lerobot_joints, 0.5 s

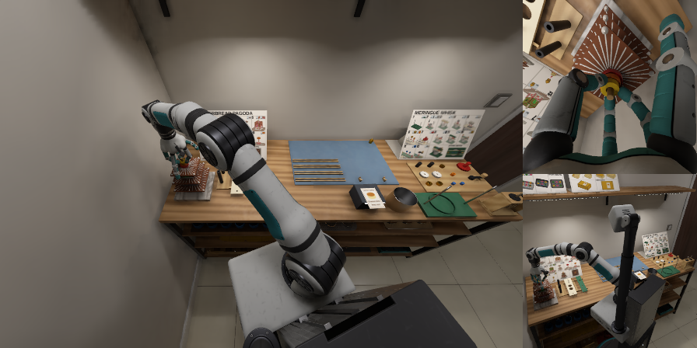R joints -28 45 64 -1 70 -27, 663 313 1085, 2 -1 -100, 56 83 0, 23, tips 0 -19 147, 94 -30 144, 12 16 147, -12 16 147, -89 -29 145. Torso joints 746. Base. Camera 13 162 1685, 58 -22 -78, -35 -94 0
{"j1.pos": -27.8, "j2.pos": 45.5, "j3.pos": 63.5, "j4.pos": -1.3, "j5.pos": 70.2, "j6.pos": -27.4, "grip.pos": 14, "thumb_x.pos": 0.0, "thumb_y.pos": -18.9, "thumb_z.pos": 146.8, "index_x.pos": 93.5, "index_y.pos": -30.5, "index_z.pos": 143.7, "middle_x.pos": 11.9, "middle_y.pos": 16.0, "middle_z.pos": 146.6, "ring_x.pos": -11.5, "ring_y.pos": 15.6, "ring_z.pos": 146.6, "little_x.pos": -88.8, "little_y.pos": -28.8, "little_z.pos": 145.1, "t1.pos": 745.7, "forward.pos": 0.0, "left.pos": 0.0, "turn_left.pos": 0.0}

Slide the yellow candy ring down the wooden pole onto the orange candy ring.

{"j1.pos": -27.8, "j2.pos": 45.5, "j3.pos": 63.6, "j4.pos": -1.4, "j5.pos": 70.2, "j6.pos": -27.4, "grip.pos": 19, "thumb_x.pos": 0.0, "thumb_y.pos": -23.4, "thumb_z.pos": 146.0, "index_x.pos": 93.4, "index_y.pos": -30.4, "index_z.pos": 143.8, "middle_x.pos": 14.4, "middle_y.pos": 19.8, "middle_z.pos": 145.9, "ring_x.pos": -14.3, "ring_y.pos": 19.4, "ring_z.pos": 145.9, "little_x.pos": -89.6, "little_y.pos": -28.7, "little_z.pos": 145.2, "t1.pos": 745.6, "forward.pos": 0.0, "left.pos": 0.0, "turn_left.pos": 0.0}
